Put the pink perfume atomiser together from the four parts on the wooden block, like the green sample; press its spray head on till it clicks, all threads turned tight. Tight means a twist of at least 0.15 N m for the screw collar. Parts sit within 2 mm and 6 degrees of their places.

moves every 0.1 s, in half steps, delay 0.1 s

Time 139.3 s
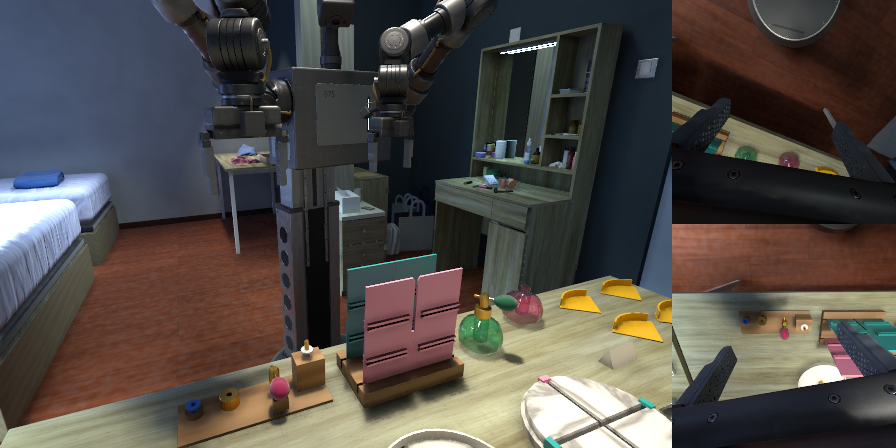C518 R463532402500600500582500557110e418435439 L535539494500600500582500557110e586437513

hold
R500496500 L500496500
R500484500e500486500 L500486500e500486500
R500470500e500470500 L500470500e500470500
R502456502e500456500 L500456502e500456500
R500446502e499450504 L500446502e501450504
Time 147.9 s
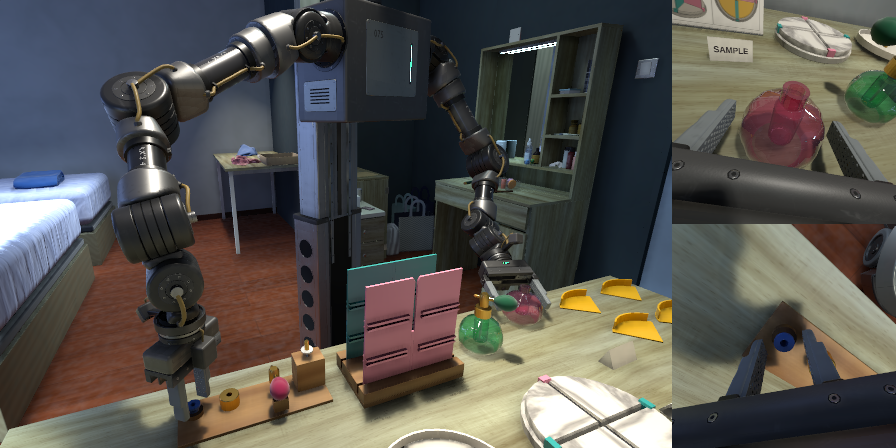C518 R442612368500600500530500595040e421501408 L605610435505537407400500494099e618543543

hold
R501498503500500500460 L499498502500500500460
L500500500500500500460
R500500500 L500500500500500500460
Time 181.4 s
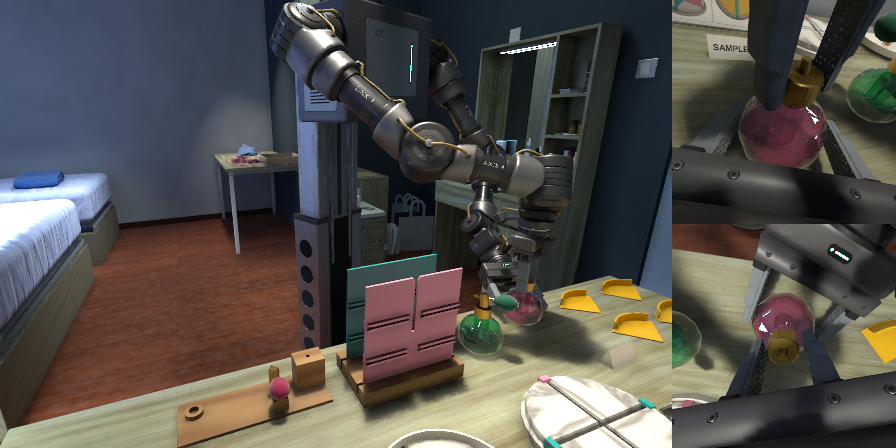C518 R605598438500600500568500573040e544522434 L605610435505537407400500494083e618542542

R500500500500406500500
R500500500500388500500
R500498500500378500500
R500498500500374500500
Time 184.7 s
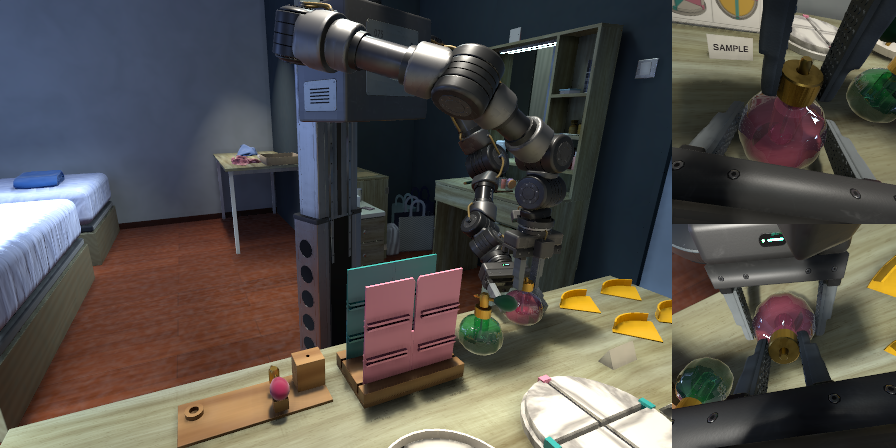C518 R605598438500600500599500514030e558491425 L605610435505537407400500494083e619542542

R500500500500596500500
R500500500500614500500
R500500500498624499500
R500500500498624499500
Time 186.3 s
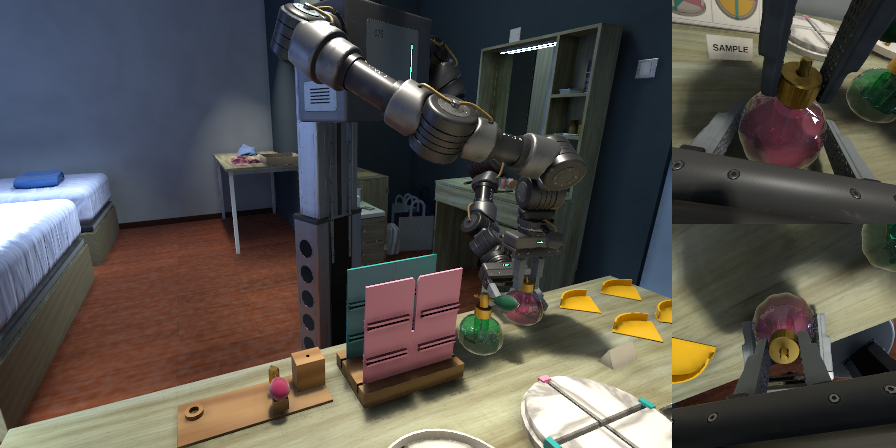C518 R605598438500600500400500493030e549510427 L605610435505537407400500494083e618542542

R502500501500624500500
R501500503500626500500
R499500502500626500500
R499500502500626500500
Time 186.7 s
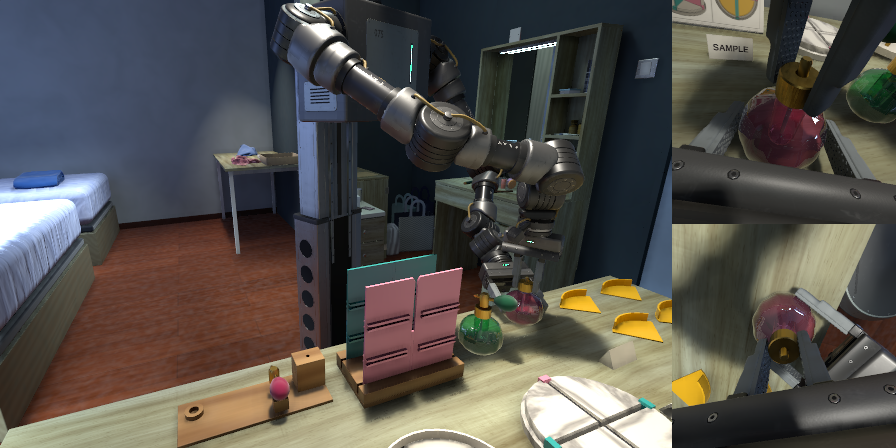C518 R605598438500600500429500571030e547514429 L605610435505537407400500494083e619542542

R500500500500626500500
R502500501500624500500
R502500501500626500500
R502500501498620499500
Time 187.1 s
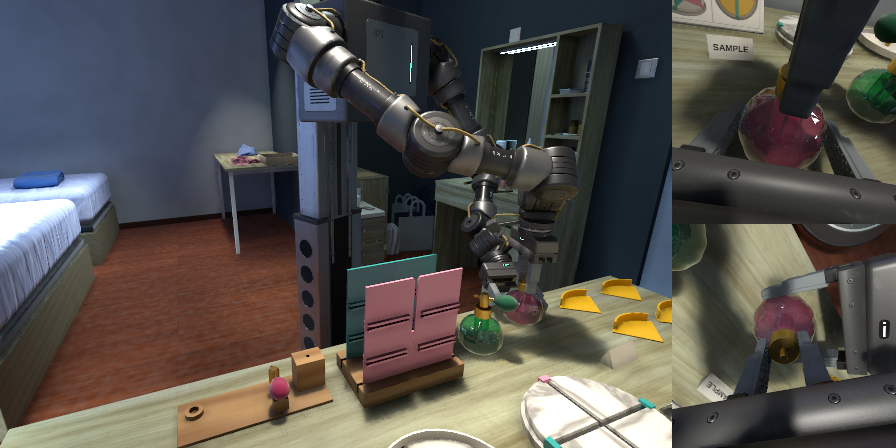C518 R605598438499600500519500598030e545519432 L605610435505537407400500494083e619542542

R502500501498606499500
R500500500501588498510
R500500500501554498500
hold
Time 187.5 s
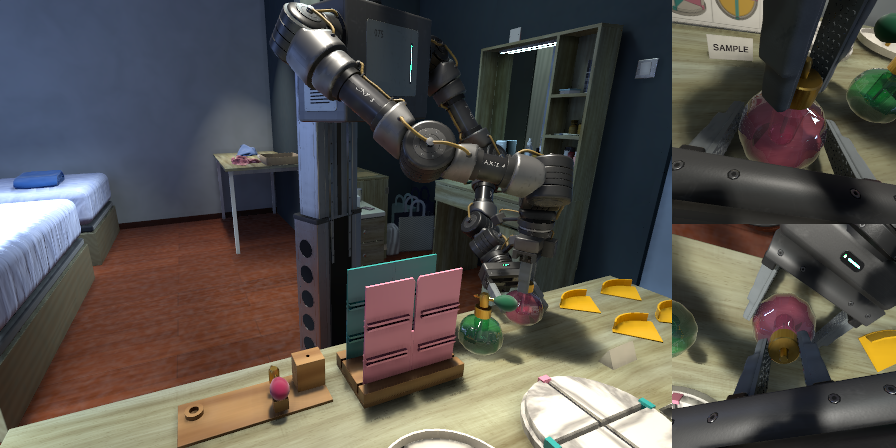C518 R605598438500600500570500572030e544522434 L605610435505537407400500494083e619542542

hold
R500500500500494500500
R500500500500470500500
R500500500500438500500
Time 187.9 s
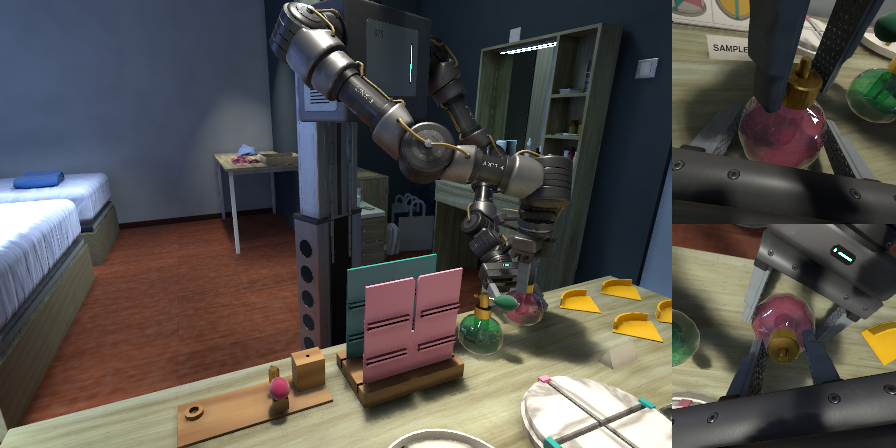C518 R605598438500600500568500574040e544522434 L605610435505537407400500494083e618542542

R500500500500406500500
R499500502500386500500
R500498500500378500500
R498500499500376500500
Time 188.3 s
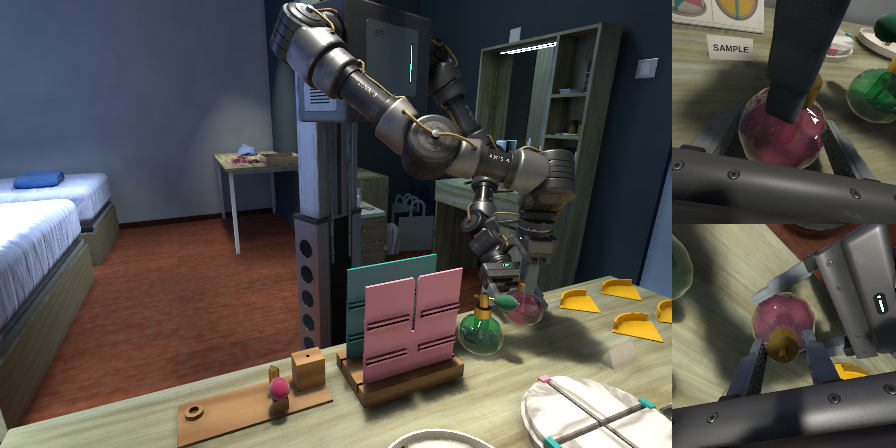C518 R605598438500600500502500600040e545519432 L605610435505537407400500494083e618542542

R500498500500376500500
R499500502502376501500
R500498500502374501500
R498500499500376500500
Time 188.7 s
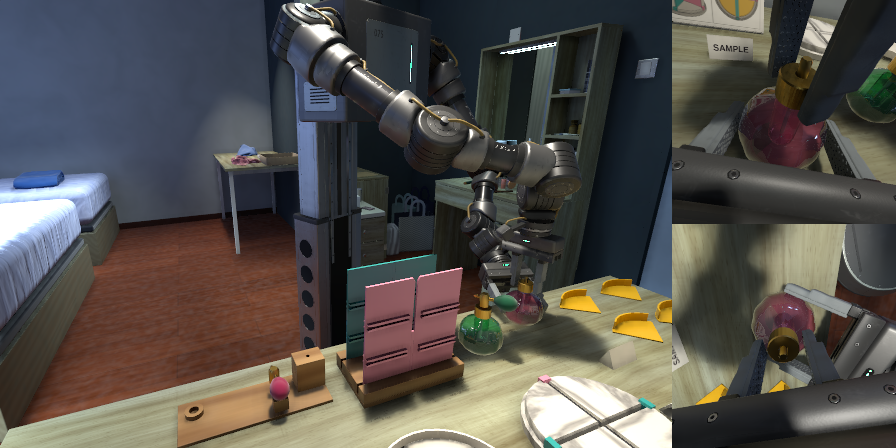C518 R605598438500600500434500575040e547516430 L605610435505537407400500494083e618542542

R500498500500376500500
R500500500500376500500
R500498500500376500500
R498500499500378500500
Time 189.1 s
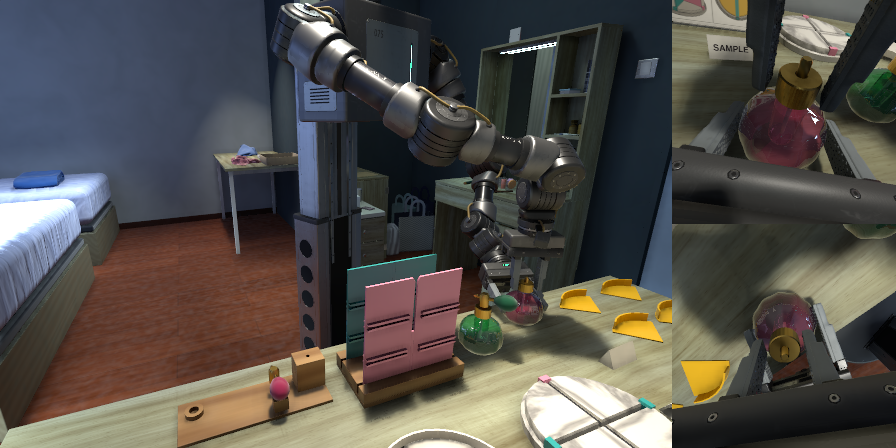C518 R605598438500600500400500498040e549512428 L605610435505537407400500494083e618542542

R500500500502378501500
R500500500502376501500
R500498500500376500500
R500498500501374498500
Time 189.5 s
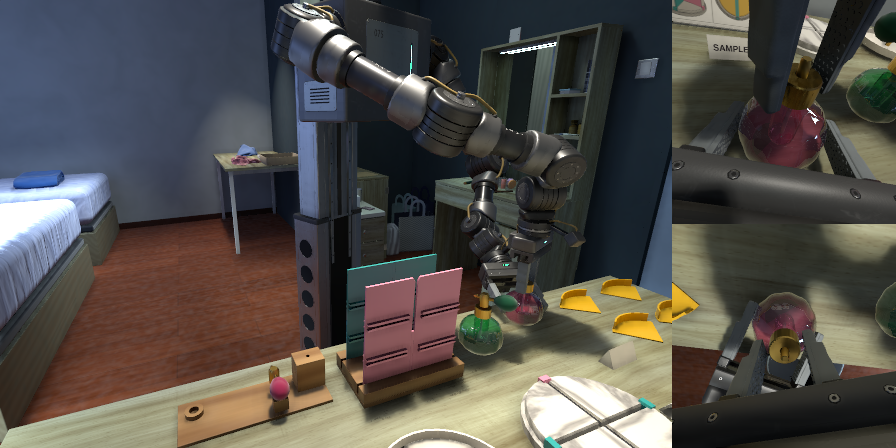C518 R605598438500600500435500424040e551507427 L605610435505537407400500494083e618542542

R500500500500376500500
R501500498500376500500
R500500500500376500500
R500498500502378501500
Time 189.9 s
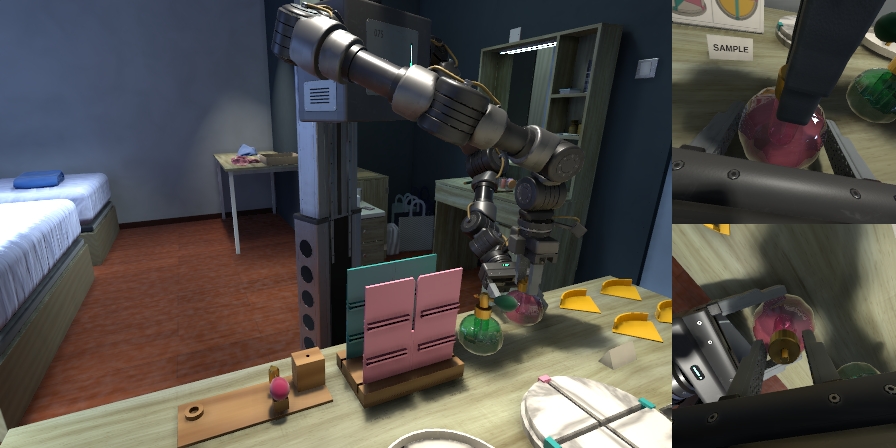C518 R605598438500600499515499401040e553503426 L605610435505537407400500494083e618542542

R499498502502394501500
R499500502500414500483
R498500499500450500500
R500500500500480500500
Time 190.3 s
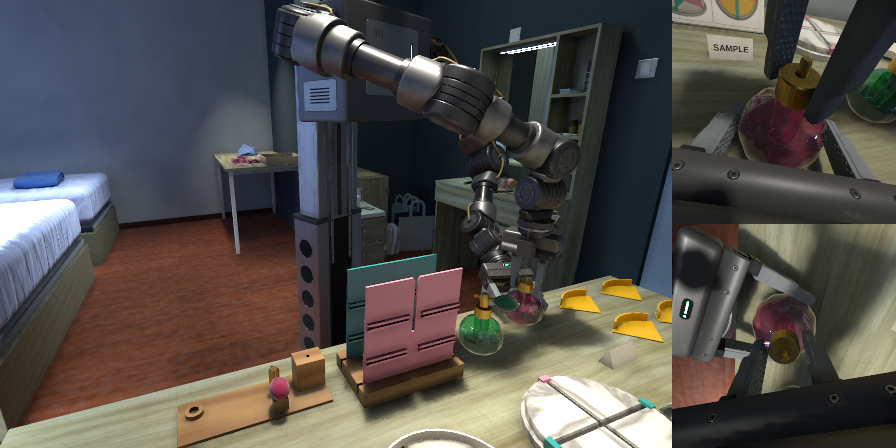C518 R605598438500600499576500435030e555497425 L605610435505537407400500494083e618542542

hold
hold
hold
R500498500500532500490
R500498500500566500500
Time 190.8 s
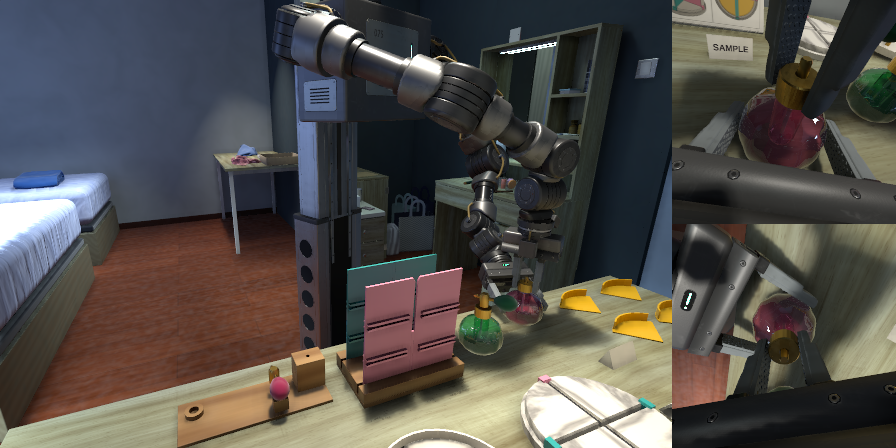C518 R605598438500600500577500436030e555497425 L605610435505537407400500494083e619542542

R500500500500596500500
R500500500501612498500
R500500500501624498500
R500500500500626500500
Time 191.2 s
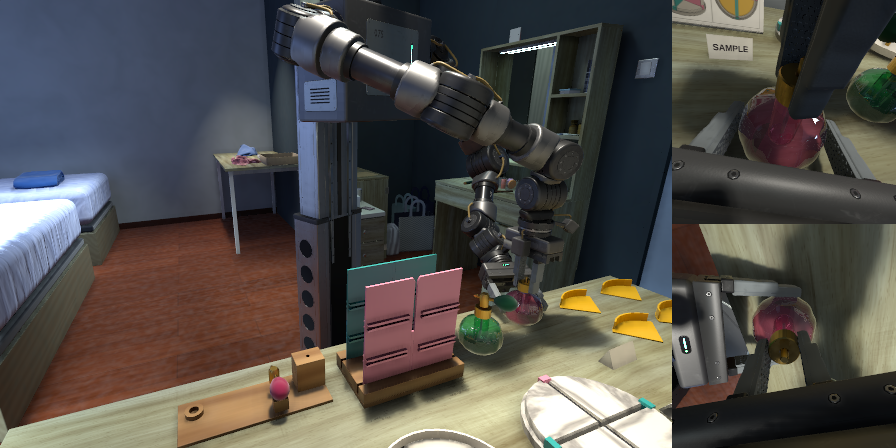C518 R605599438500600500518500402030e553503425 L605610435505537407400500494083e619542542

R500500500500626500500
R499500502498624499500
R499500502498624499500
R500500500500626500500
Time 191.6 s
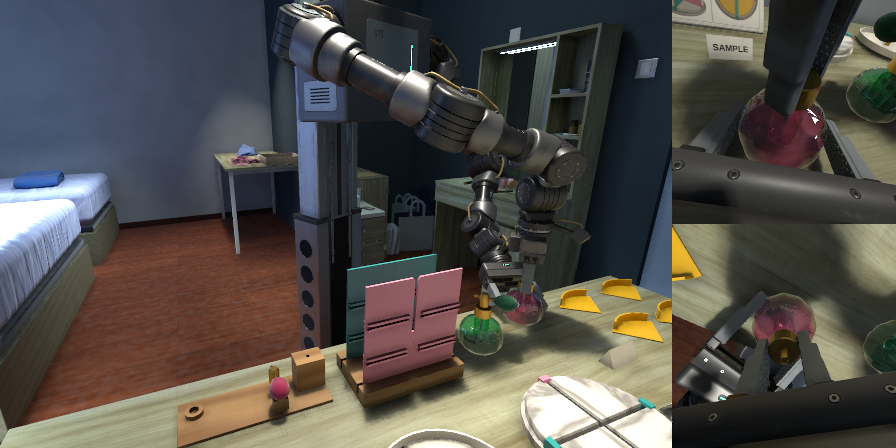C518 R605599438500600499437499422030e551507427 L605610435505537407400500494083e619542542

R500500500501626498500
R499500502500626500500
R501500503500626500500
R501500503500626500500
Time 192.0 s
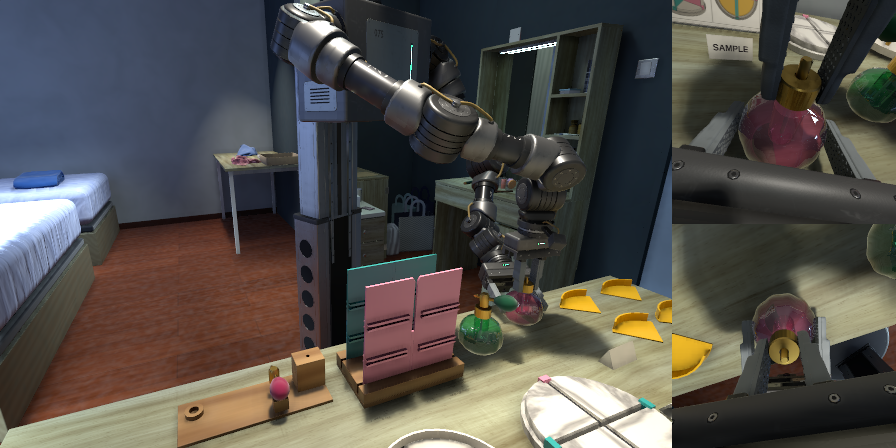C518 R605599438500600500401500487030e549511427 L605610435505537407400500494083e619542542

R501500503500624500500
R501500503500626500500
R501500503501626498500
R502500501499626497500
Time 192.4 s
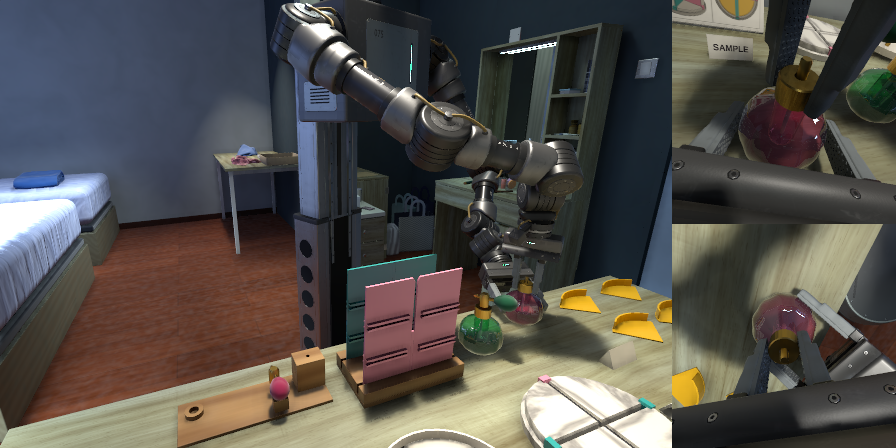C518 R605599438499600500434500575030e547516430 L605610435505537407400500494083e619542542

R502500501500626500500
R502500501500620500500
R502500501500604500500
R502500501498586499500
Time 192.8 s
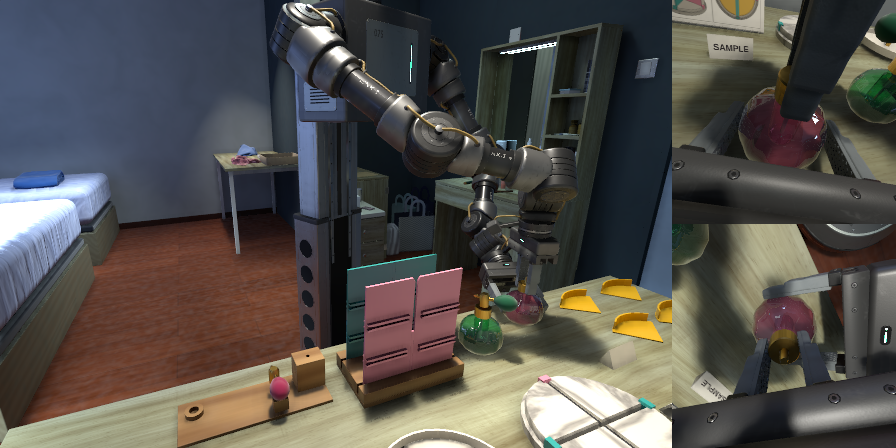C518 R605599438499600500503500600030e545519432 L605610435505537407400500494083e619542542

R502500501498576499500
R500500500498568499500
R500498500501546498500
hold
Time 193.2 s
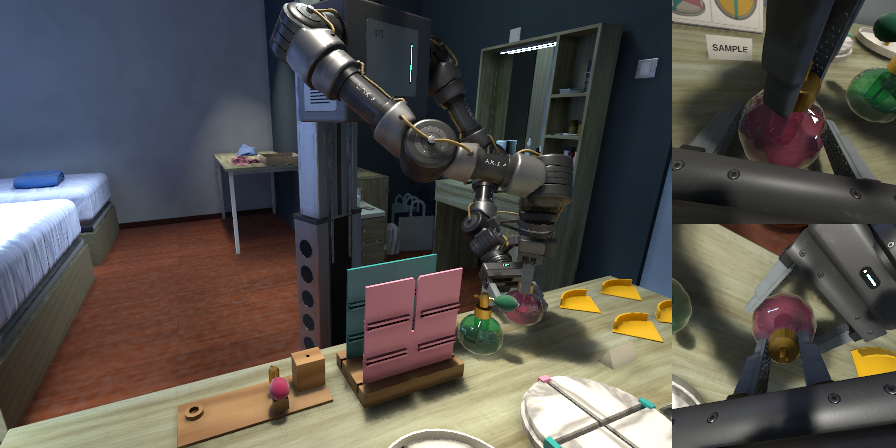C518 R605599438500600499554501584030e544522434 L605610435505537407400500495083e619542542

hold
hold
R499500502500502500513
hold
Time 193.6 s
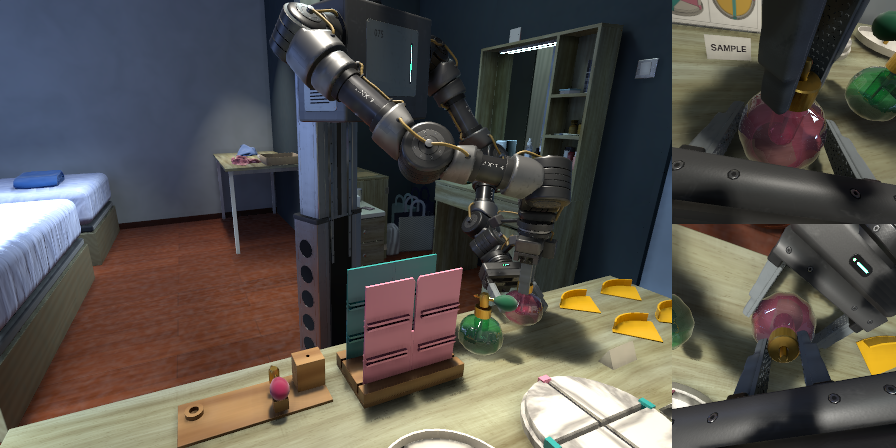C518 R605599438500600500561500579029e543522434 L605610435504537407400501496083e619542542

hold
hold
R502492501503500497500
R502476501508500492500e486502481
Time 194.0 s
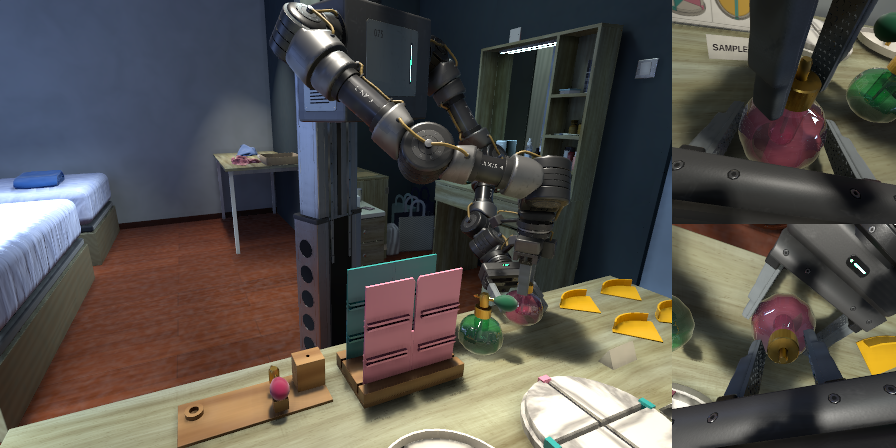C518 R605599438500600500561500579042e543523434 L605610435505537407400500494083e618542542

R503460497511500485500e480494459
R502452496511500483500e477470425
R486442492515494480500e456462399
R464432487518484477497e430466388
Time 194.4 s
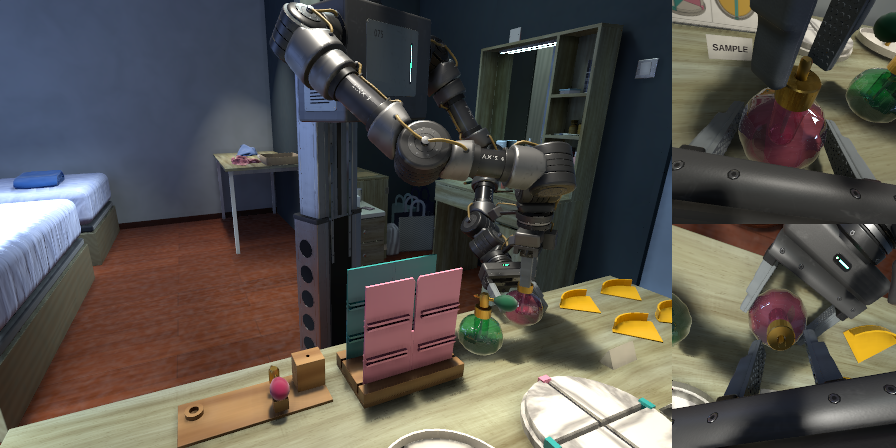C518 R606591438511599506561489579042e538519421 L605610435505537407400500494083e619542542

R435432475510466482500e418464390
R409440464498452490500e425446395
R397448457487444501497e440426405
R395452456484440506495e451410414
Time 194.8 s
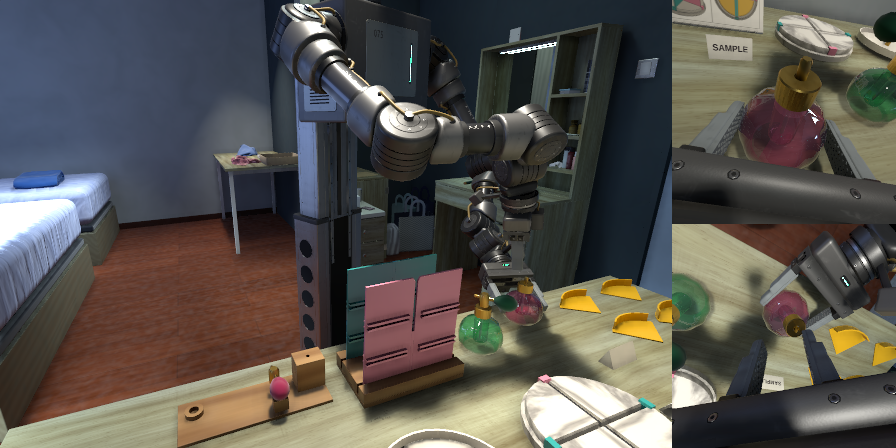C518 R595580433519597513542480588039e526513405 L605610435505537407400500494083e619542542

R397452457483440510500e463402428
R394452453481440514497e470394437
R394452453483440515500e469384444
R394452453486440513500e463382450
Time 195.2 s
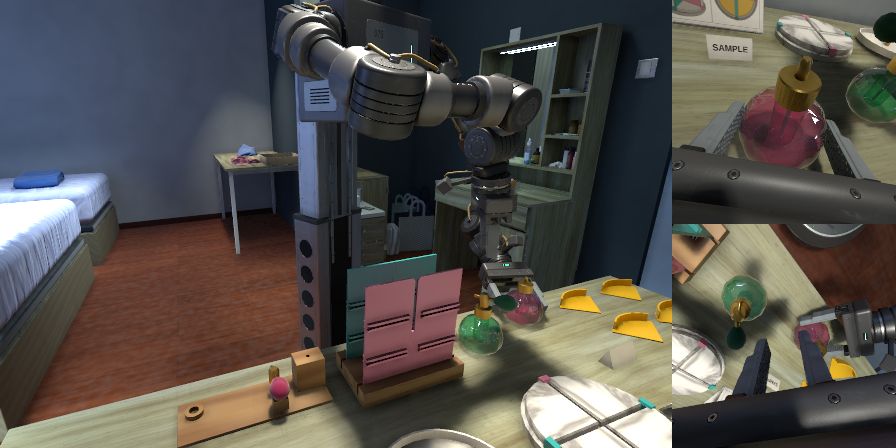C518 R574570425510599507505493600031e517495390 L605610435505537407400500495083e619542542

R394452453489440511500e451390458
R392454452492440510496e438390461
R392462452498440506500e426400469
R392470452500440504500e402428474
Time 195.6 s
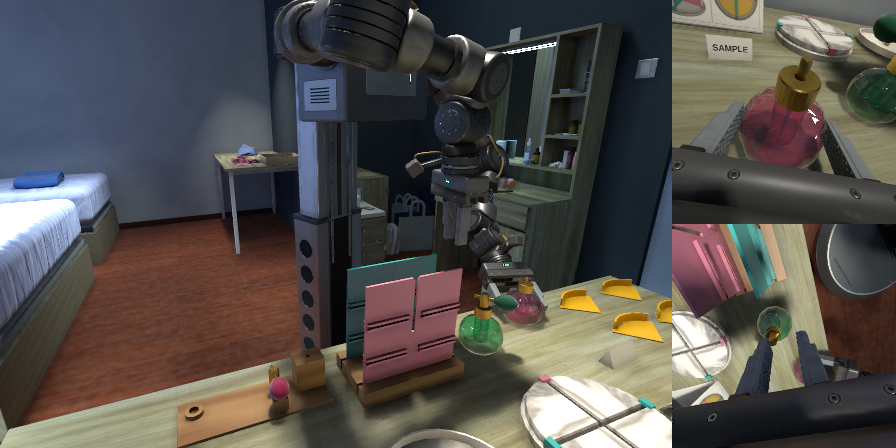C518 R553561415502600500465501594027e508473381 L605610435505537407400500495083e618542542

R394478453501438503500e382462481
R391488454500438500500e374484486
R391496454500438500500e369494493
R394496453500440500500e368494503
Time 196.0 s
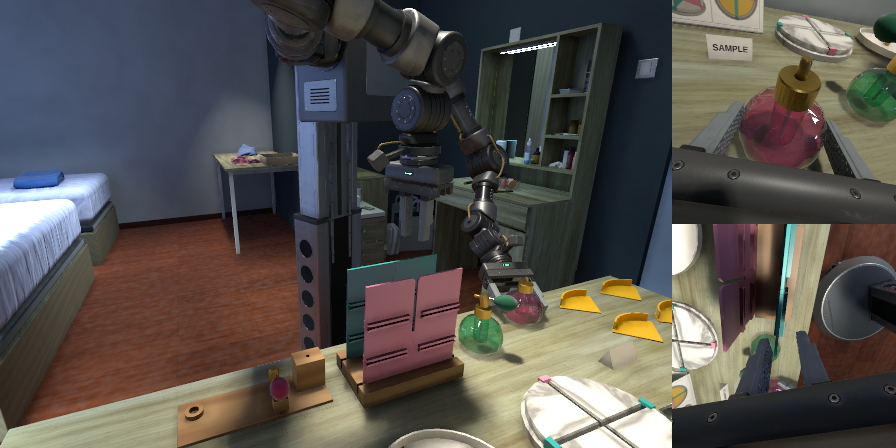C518 R532556406500600500430500571027e485463376 L605610435505537407400500495083e619542542

R396498454499440502500
R397498457499440502500
R404502460500442500500
R409506459500448500500
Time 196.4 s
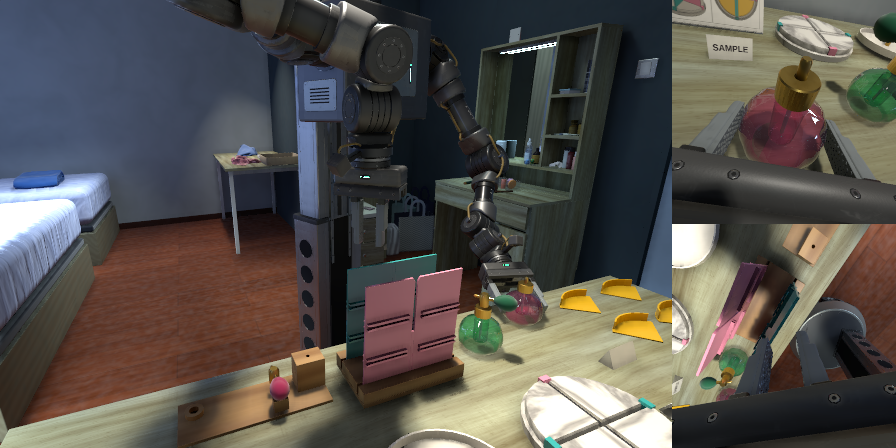C518 R511556397500600500407500537027e459462379 L605610435505537407400500494083e618542542

R416530463500454500500
R421560467499456502500
R428586470499460502500
R434598470500462500500
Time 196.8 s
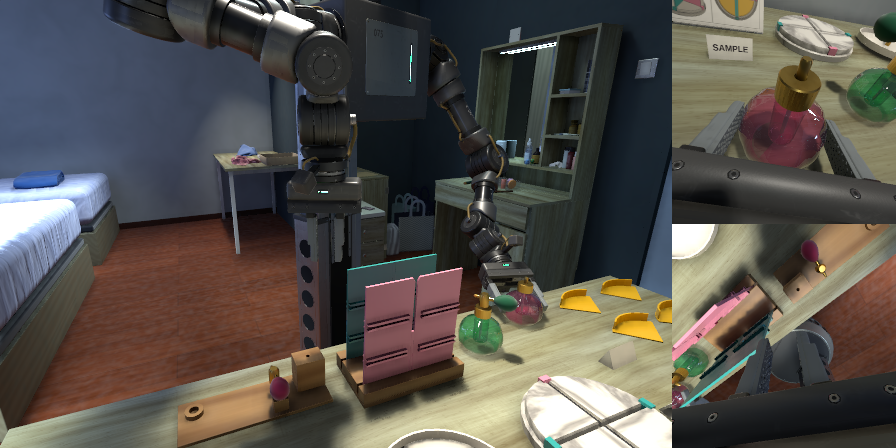C518 R492564389500600500400500500027e438467386 L605610435505537407400500494083e618542542

R439602474500464500500
R441604475498466499500
R445600477498466499500
R447596478498468499500
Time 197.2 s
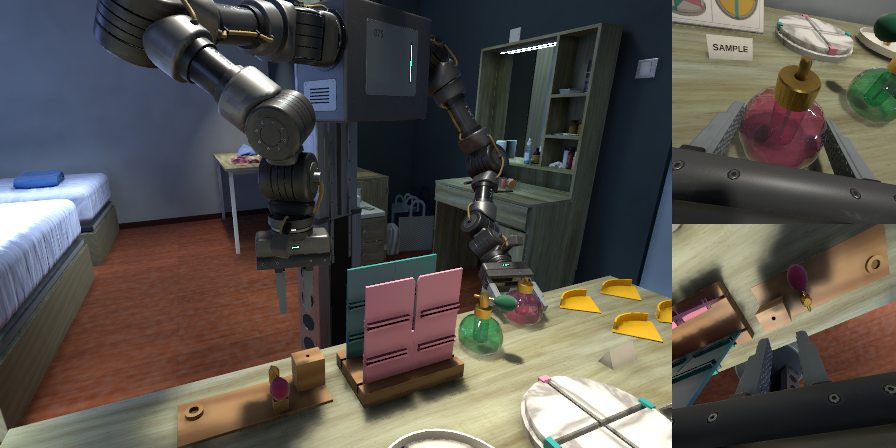C518 R480585383499600500403500477027e435473388 L605610435505537407400500494083e619542542

R461582484498476499500
R478564491501488498500
R493536497
R498514499
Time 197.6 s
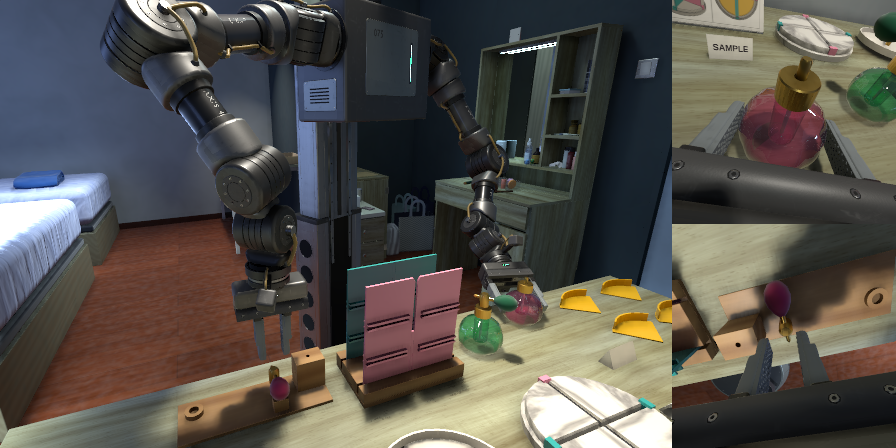C518 R472600380500600500407500463027e438479388 L605610435505537407400500494083e619542542

R502500501498500499500
hold
hold
R500516500
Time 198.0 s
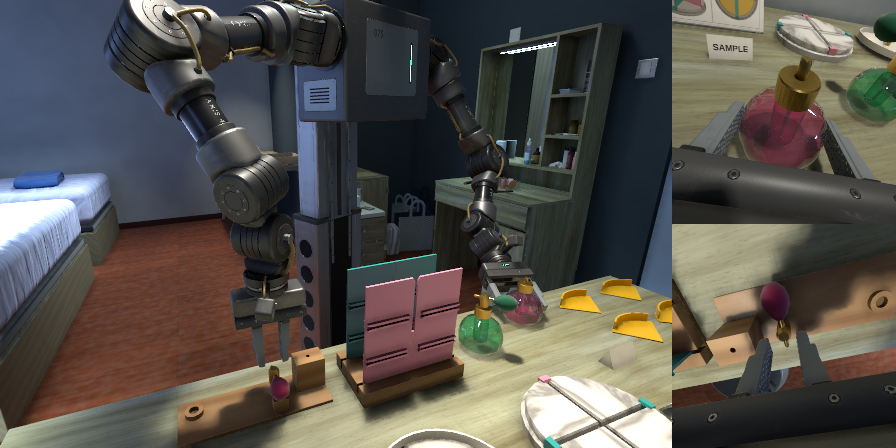C518 R473601380500600500407500463027e438479388 L605610435505537407400500494083e618542542

R501530503
R501538503
R502534501e513530501
R500528500
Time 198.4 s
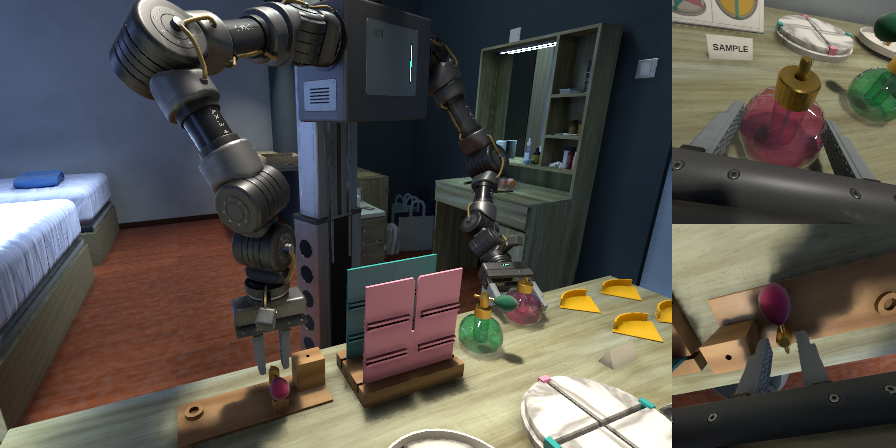C518 R473606380500600500407500463027e441482387 L605610435505537407400500494083e618542542

R499520502
hold
hold
hold
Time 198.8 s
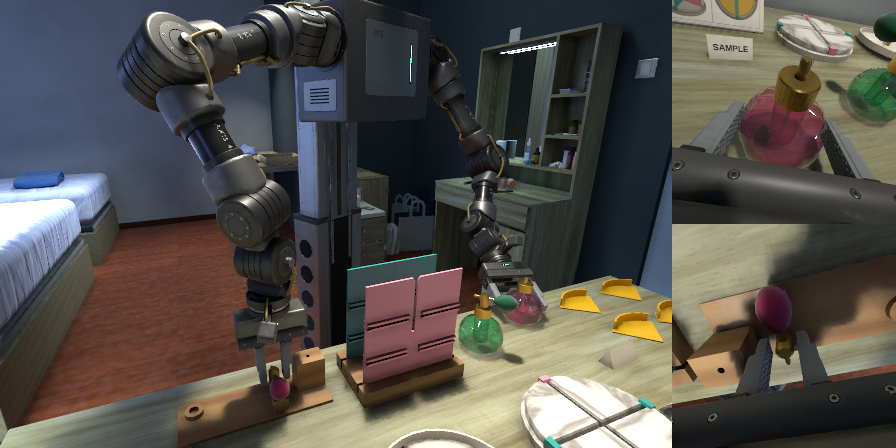C518 R473610381500600500407500463027e442486387 L605610435505537407400500494083e619542542

R498500499499500502472
hold
R500500500500500500500
hold
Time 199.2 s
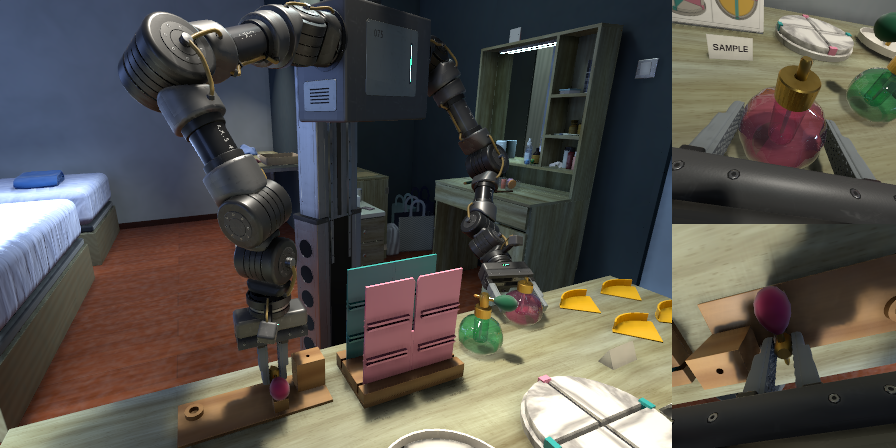C518 R473610380500600500407499463017e442486387 L605610435505537407400500494083e619542542

hold
hold
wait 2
R500478500
R502456501
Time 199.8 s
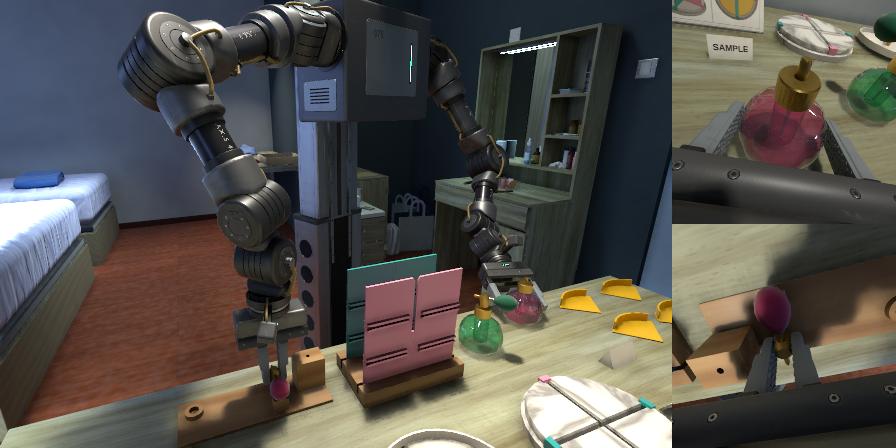C518 R473610381500600500407500463017e442486387 L605610435505537407400500494083e619542542

R507430503
R515416506500498500500
R533406514
R550402521502496501500
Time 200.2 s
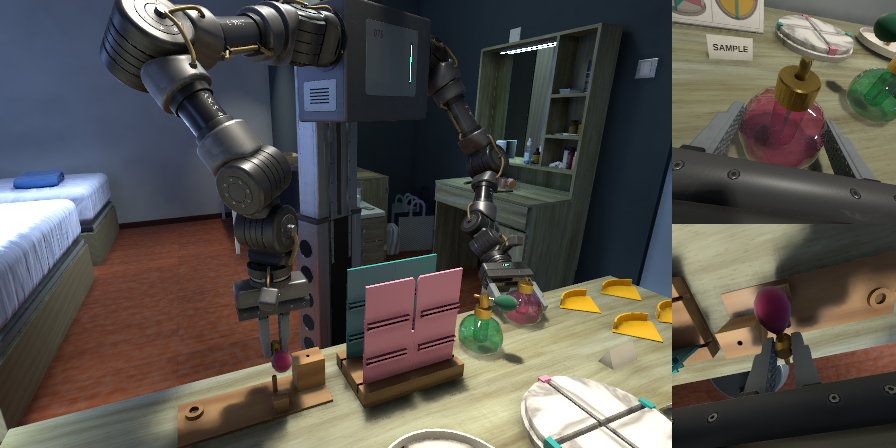C518 R474595381500600499407500463017e436479389 L605610435505537407400500494083e619542542

R561400526502494501500
R563400526502494501500
R565402527500494500500e526472485
R565402527499494502500e535468478
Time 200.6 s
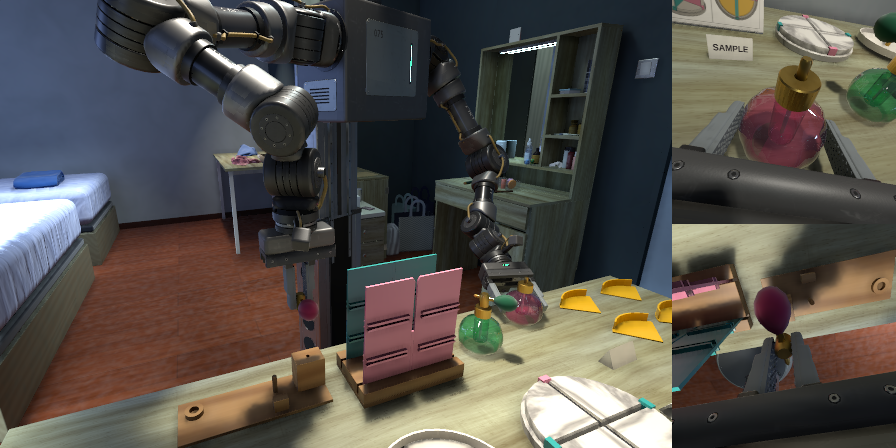C518 R486575386500600500409500460017e434472388 L605610435505537407400500494083e618542542

R570412529501494503500
R579424533502494501500
R594450539502492501500
R604474546502492501500e625480459
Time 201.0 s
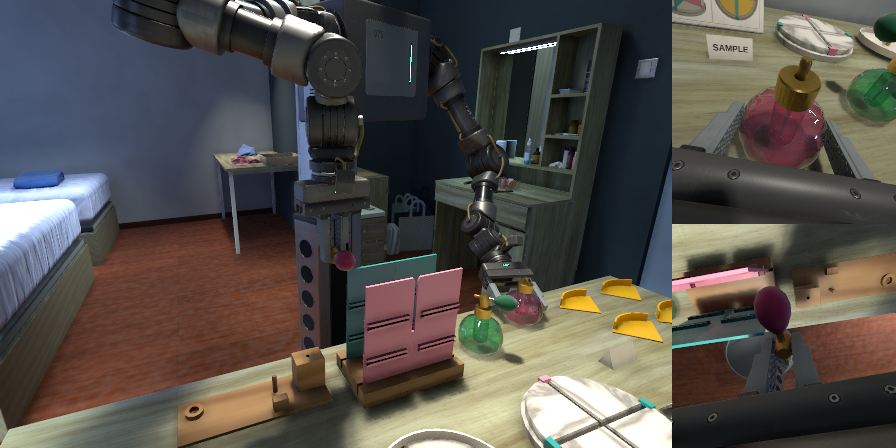C518 R503558394500600500411500455017e448467382 L605610435505537407400500494083e619542542

R612488549500490500500e641482464
R610494548500490500500e643484475
R610498548500490500500e647484486
R608498548500492500500e643482499
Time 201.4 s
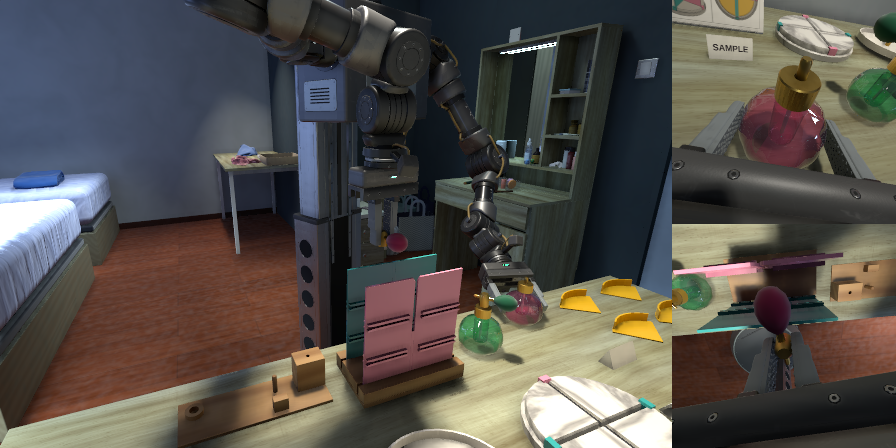C518 R522557402500600500413499450017e470464377 L605610435505537407400500494083e618542542

R608502548500490500500e638490508
R608510548500490500500e632504516
R610518548501490498500e622514525
R606528547501492498500
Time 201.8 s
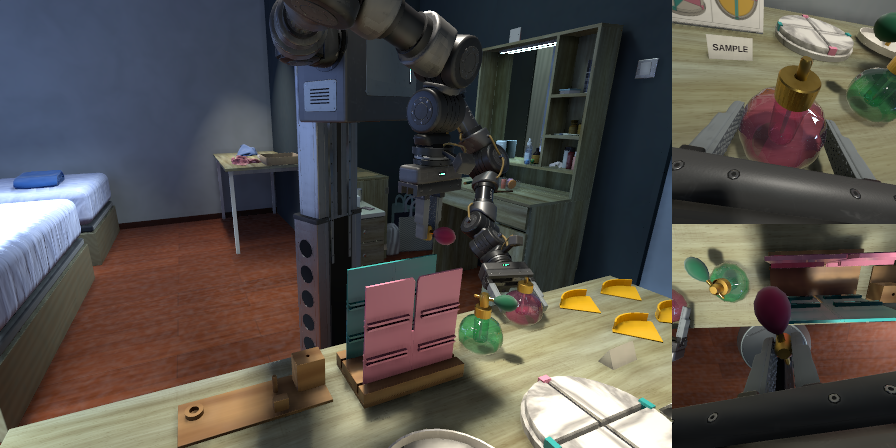C518 R544558411499600500417499444017e498462378 L605610435505537407400500494083e619542542

R602536545501492498500
R601540543500492500500
R601544544498490499500
R601544544499490497500
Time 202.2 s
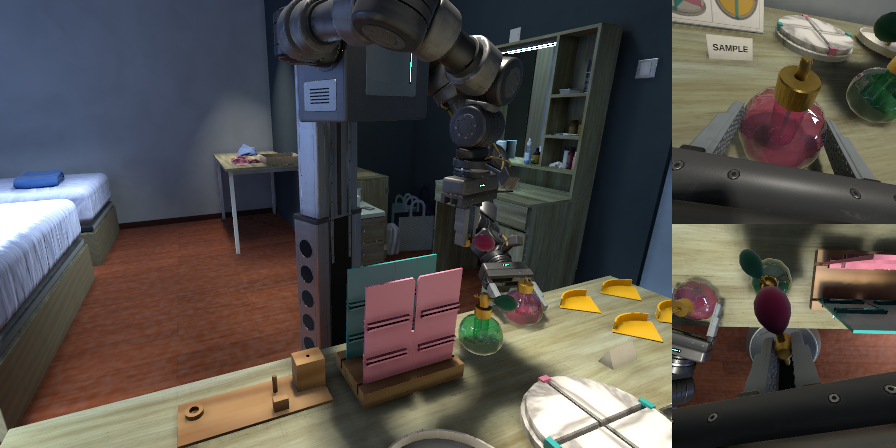C518 R564565420499600500420499440017e520468385 L605610435505537407400500494083e619542542

R601544544499492497500
R601544543501492498500e585528566
R601546544500492500500e585536577
R600544542498492499500e575540579
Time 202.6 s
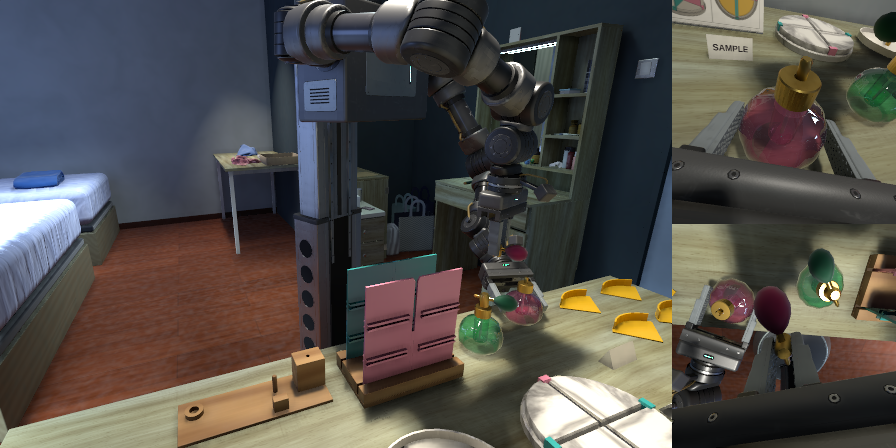C518 R585574429499600500424500435017e539475398 L605610435505537407400500494083e619542542

R595546542498492499500
R587546536499492497500
R559546525501494498500
R530544511
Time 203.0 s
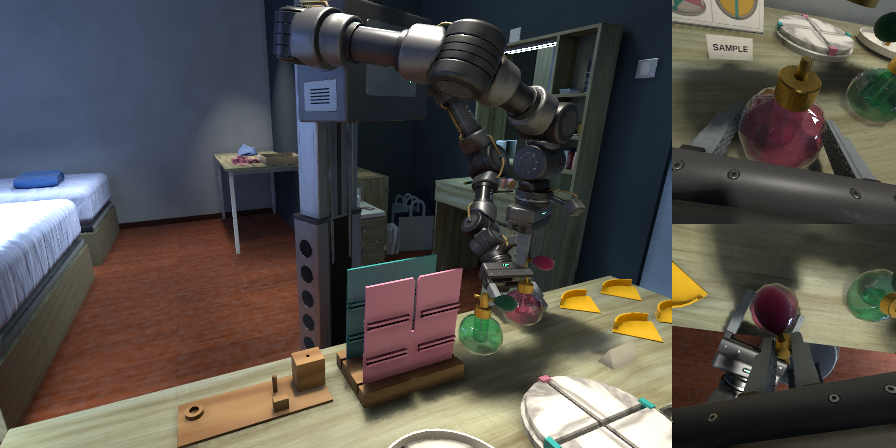C518 R604584438499600500428500430017e555485418 L605610435505537407400500494083e619542542

R508530501
hold
R499500497498500499500
hold
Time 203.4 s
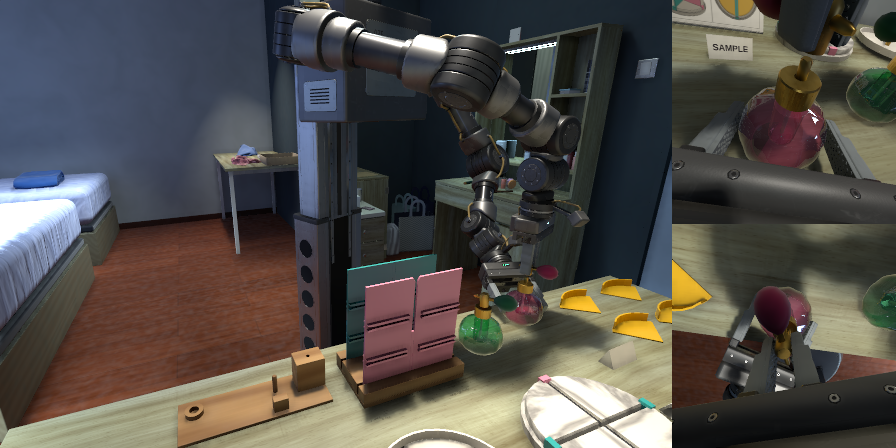C518 R605588438500600500428500430017e556488421 L605610435505537407400500494083e619542542

hold
R498508499
R498516499
R498522499
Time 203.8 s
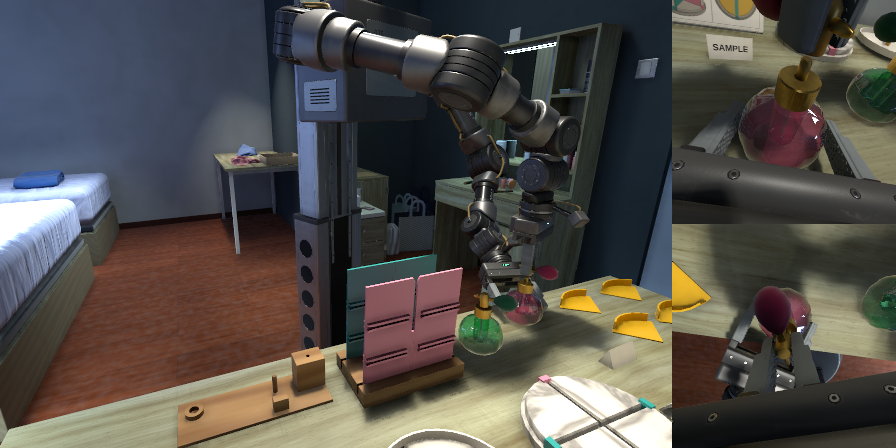C518 R605589438500600500428500430017e556488421 L605610435505537407400500494083e619542542

R500520500
R500518500
R500522500
R500526500
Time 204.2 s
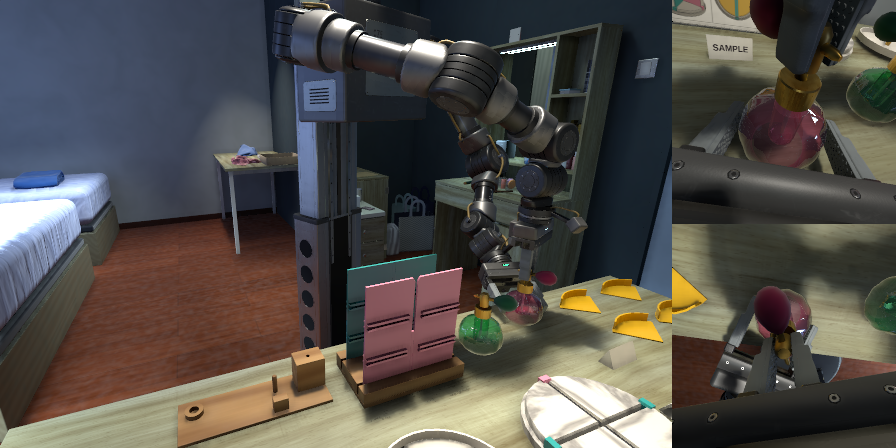C518 R605592438500600499428499430017e556490422 L605610435505537407400501494083e618542542

R500530500
R500530500
hold
hold
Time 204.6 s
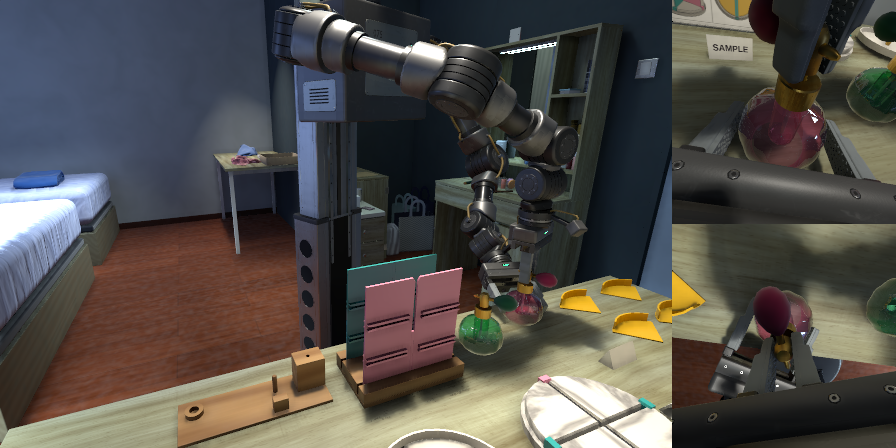C518 R605593438500600499428499430017e557491423 L605610435505537407400501494083e619542542

hold
R499510502
R499502502502500501513
hold
R500500500
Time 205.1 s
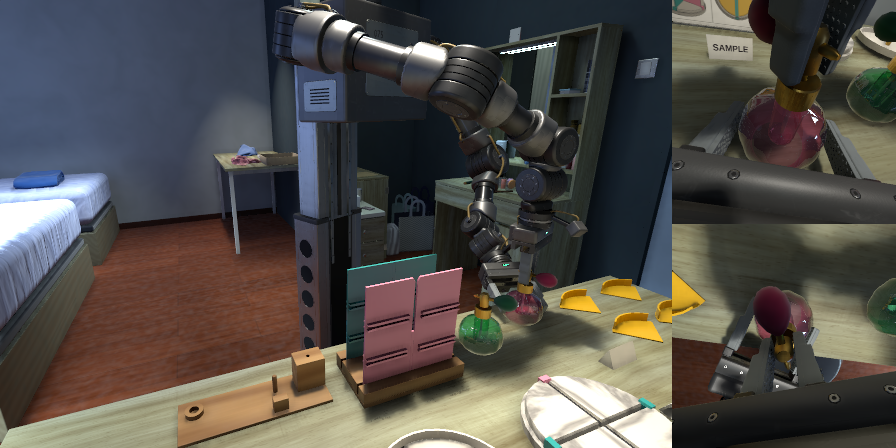C518 R605594438500600500428500430028e556491423 L605610435505537407400501494083e619542542

hold
R500494500
R500478500
R500460500
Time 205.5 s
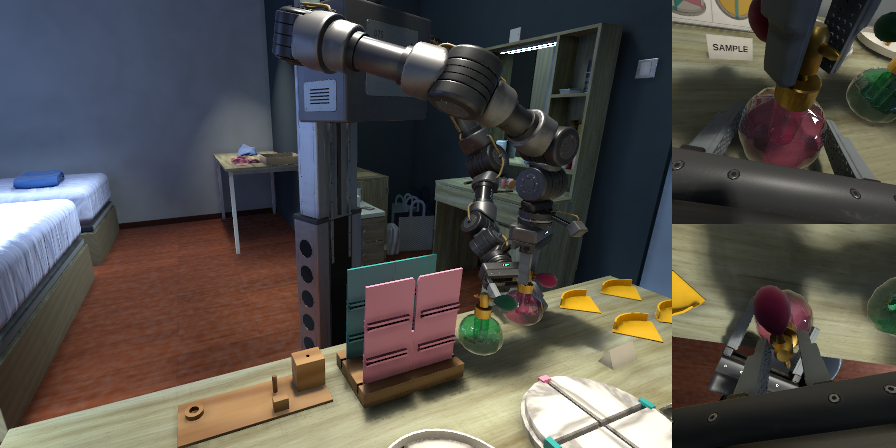C518 R605592438500600500428500430030e556490422 L605610435505537407400500494083e619542542

R500452500
R500458500
R501474498
R500490500500500500500
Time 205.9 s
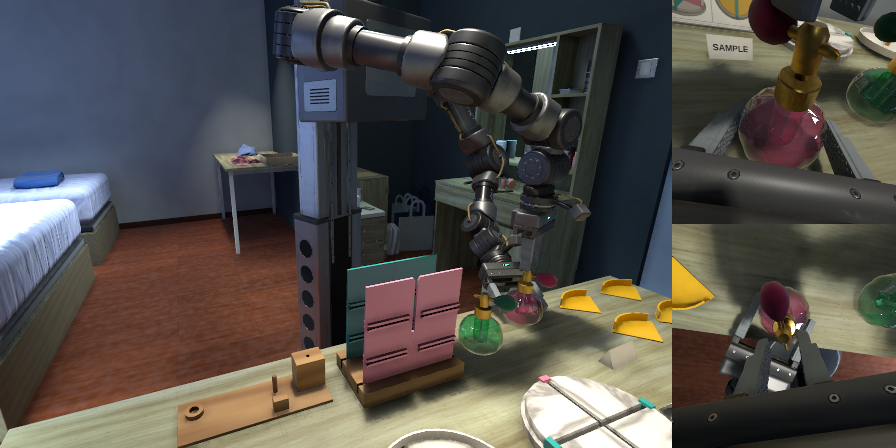C518 R605584438500600500428500430030e556486419 L605610435505537407400500494083e619542542

hold
R500500500500500500477
hold
hold
